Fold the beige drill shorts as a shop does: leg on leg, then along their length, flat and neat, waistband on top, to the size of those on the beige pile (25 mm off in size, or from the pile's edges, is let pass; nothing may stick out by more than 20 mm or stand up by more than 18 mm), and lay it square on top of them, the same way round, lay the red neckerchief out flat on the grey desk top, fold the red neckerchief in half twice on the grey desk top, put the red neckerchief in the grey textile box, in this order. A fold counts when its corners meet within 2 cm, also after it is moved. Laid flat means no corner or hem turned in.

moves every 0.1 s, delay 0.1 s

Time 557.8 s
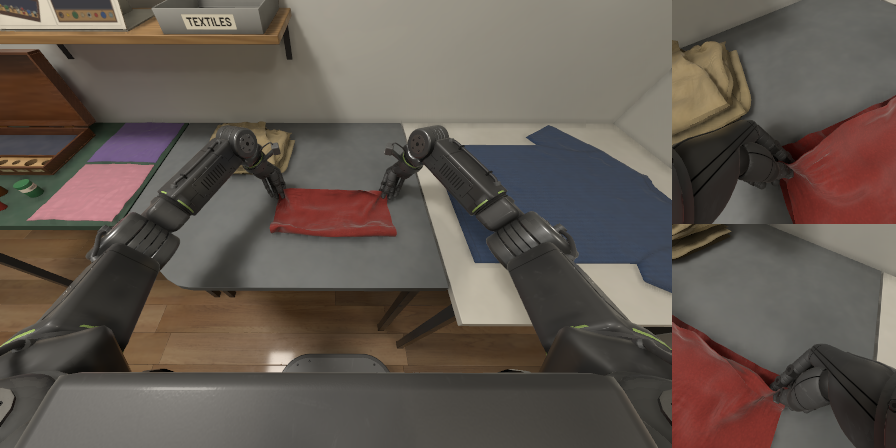C555 R539628367466583455500548588000t511536604i521541605m501541607r489538602l477540592e586587297 L463628367534582455500452412000t510462605i519458605m503458607r490462602l477460592e417586297 E500554

Re500496502 L500499500
L499499500e499494503
Re502494502 L498499500e498492503
L498499500e498492503
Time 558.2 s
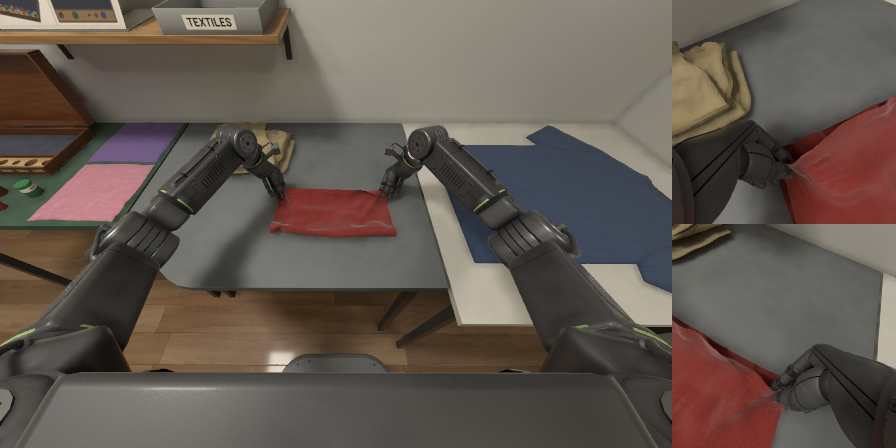C555 R539629366466583455500548588000t511536604i521541605m501541607r489538602l477540592e586586297 L463628367534582455499452412000t510462605i519458605m503458607r490462602l477460592e417585297 E500554

L498499500
hold
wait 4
Rt504519492i496490496m503493496r500501500l500501500 Lt505481491i498513494m501509495r499499500l499499500
Rt503507496i497498498m502500497r500507500l499507501 Lt504493497i499503498m500501497r499493500l498494501
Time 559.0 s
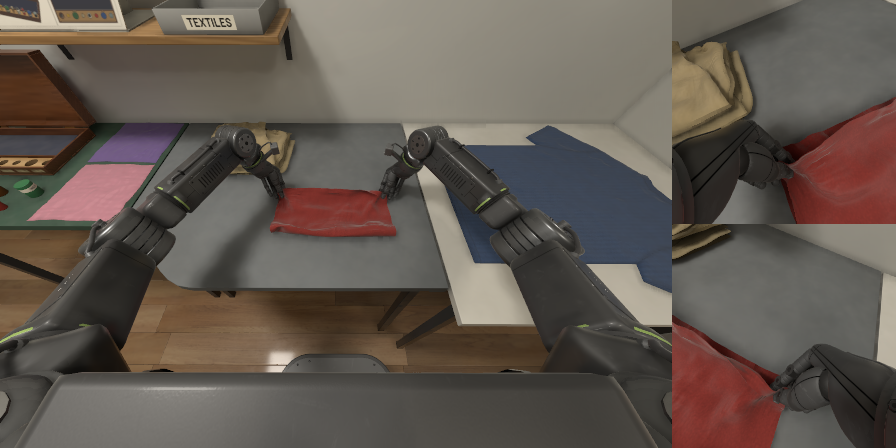C555 R539629367466583455500548588000t511536604i521541605m501541607r489538602l477540592e587585297 L462629368534582455499452412000t510462605i519458605m503458607r490462602l477460592e416584297 E500554

Rt502494499i497508500m501508498r500512500l499511500 Lt503508500i500491501m501492498r500488500l498488501
Rt501489500i497512501m500510499r500513500l500515500 Lt504513500i501488500m500489499r500487500l500488500
Rt503488501i498511499m500510500l501509499 Lt504514500i500489500m501491499r500491500
Rt501492501i499508499m500506500r500505500 Lt501508500i500495499r500495500l501495499
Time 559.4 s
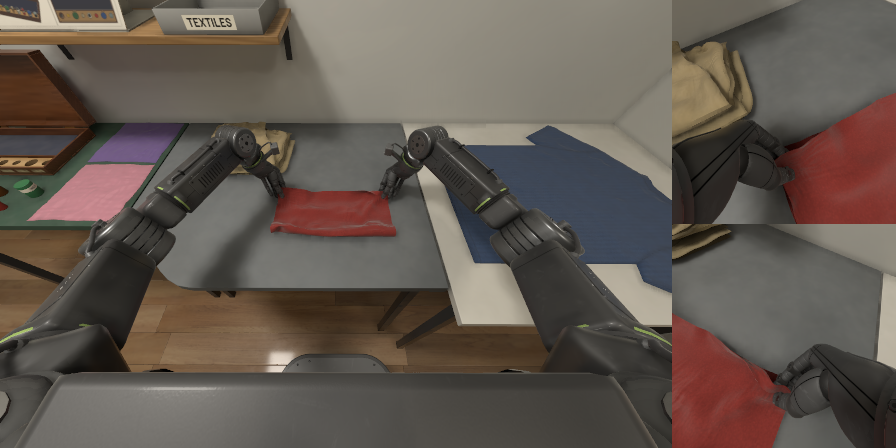C555 R539629367466583455500548588008t512529604i518549606m503550605r489551602l476554592e587585297 L462629368534582455499452412009t512471604i518449606m503449606r489449602l476448592e416584297 E500554

Rt500498500i499503500m500502500 Lt500502500i500499500m501499500
hold
Ll500499500
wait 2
R500498502504500501500t500494500i500505500m500505500r500506500l500506500e505495500 L500498502505500500500t500506500i500495500m500495500r500495500l500494500e496497500
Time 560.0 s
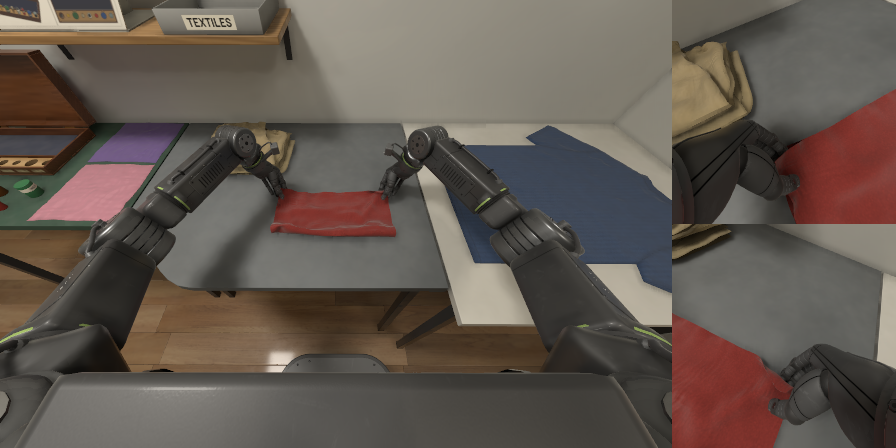C555 R539629367466583455500548588016t513525604i517554606m503554605r489554602l477555592e587585297 L462629368534582455499452412016t513475604i518446606m504446606r489446602l477445592e416584297 E500554

R501497505509501501500t500493500i500506500m500507500r500507500l500507500e510493499 L500497505509500500500t500507500i500493500m500493500r500493500l500493500e492495498
R501495507511501500500l500506500e511494498 L500495507511500500500e491496497
R502494508510501500500 L499494508511500500500
R502493509507500500500 L499494510
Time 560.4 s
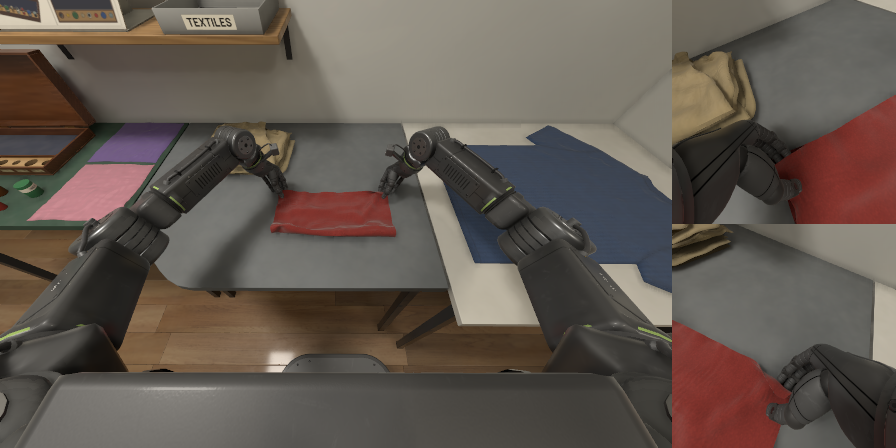C555 R539628369465586464501539592029t512519604i517560606m503560605r489561602l477562592e590583296 L462628370534586463499461408029t513481604i518440606m504440606r489439602l477438592e413583296 E500554

R503492510 L497493511504500500500
R503491510 L496491511
R504490509501500500500 L496489509
R504488506501499500500 L497488505501500500500
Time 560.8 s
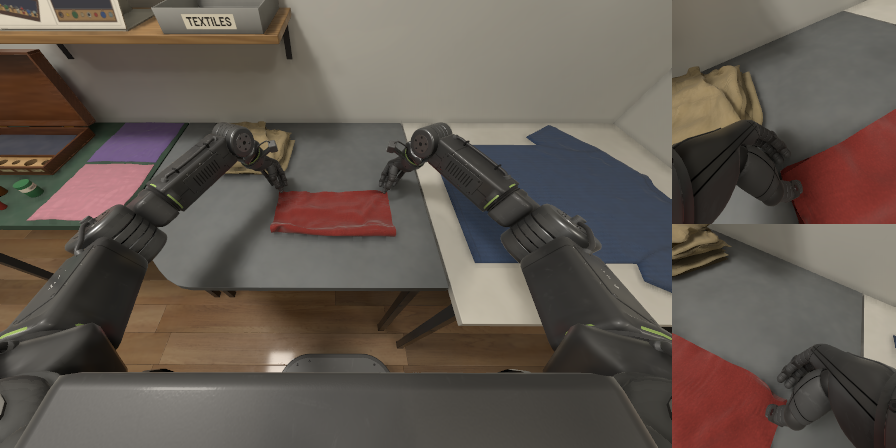C555 R540625372465588467501535594029t512518604i517560606m503561605r489561602l477563592e590582297 L461626374534588467499465406030t512482604i518439606m504439606r489439602l477438592e414581297 E500554

R505487503502498499500e501490504 L497487501502502501500e498490503
R504486501503496498500e504488503 L497486499503504502500e495488502
R504486499504494497500e506488502 L497486498504507503500e494487501
R503486498506491496500e506489501 L497486497506509504500
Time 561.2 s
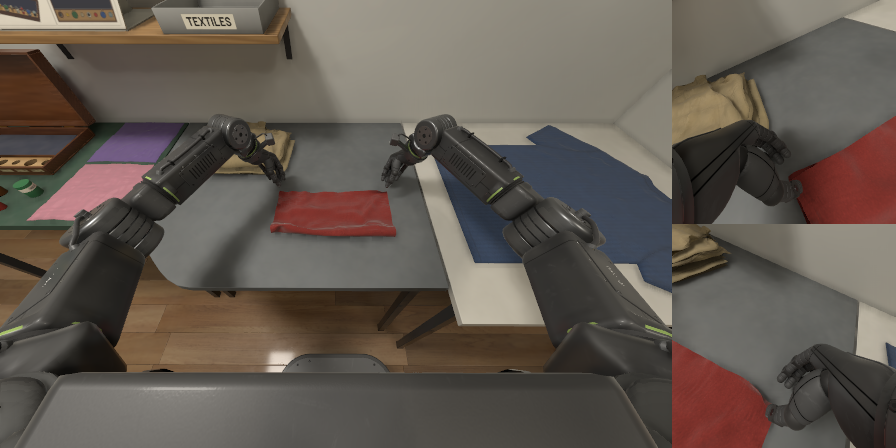C555 R542621374467589469498533595029t512518604i517560606m503561605r489561602l477563592e591578298 L460621375532589468497468405030t512482604i518439606m504439606r489439602l477438592e413577298 E500554

R503486498508488495500e506492499 L498486497508512505500
R502485497509486494500 L498485497509514506500
R502486496510484494500 L498486496510515507500
R501486495510483493500 L498486495511516507500
